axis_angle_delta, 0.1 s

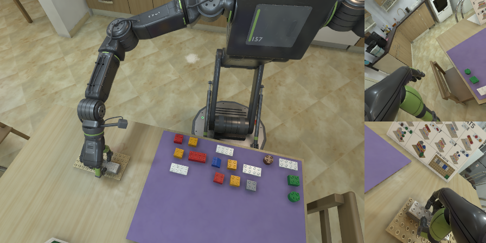R 520 -534 32, 1 7 -100, 100 -8 0, 11, tips 18 28 107, 18 64 108, 6 45 63, -10 42 56, -22 42 52. L 446 285 305, 0 0 -100, -100 0 0, 96, tips 15 12 123, 21 -106 124, 4 -106 125, -13 -107 122, -28 -104 102. Base. Camera 746 -232 738, -53 -7 -85, -11 99 -1

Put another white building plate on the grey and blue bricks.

right position: 0.0 0.2 -0.5; rotation: -0.35 0.94 0.04 0.1; gripper: 0.0; thumb: 0.0 1.1 -0.5; index: 0.2 -1.1 -0.5; middle: 0.0 0.0 0.1; ring: 0.0 0.0 0.0; little: 0.1 0.0 0.1
left position: 0.0 0.0 0.0
base: 0.0 0.0 0.0
